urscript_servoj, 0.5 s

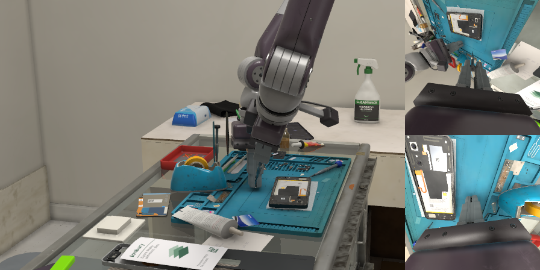R joints -36 76 1 67 6 34 98, 471 129 22, 0 8 -100, 92 39 3, 2. L joints 40 24 53 81 58 49 -90, 409 293 139, 31 -57 -76, 10 81 -57, 14. Torso joints 927. Base. Camera 121 1414 486, 33 -91 -26, -94 -33 -3
servoj([-0.6313, 1.3222, 0.0157, 1.1632, 0.1071, 0.5920, 1.7125]) # right
rq_move(249) # right
servoj([0.6934, 0.4209, 0.9195, 1.4210, 1.0192, 0.8519, -1.5728]) # left
rq_move(218) # left
set_torso([0.927])
set_base([0.000, 0.000, 0.0000])

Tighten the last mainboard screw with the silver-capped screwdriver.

servoj([-0.6169, 1.3259, 0.0168, 1.1591, 0.1465, 0.6089, 1.7728]) # right
rq_move(239) # right
servoj([0.7013, 0.4070, 1.1586, 1.2862, 1.2004, 0.9376, -2.3940]) # left
rq_move(255) # left
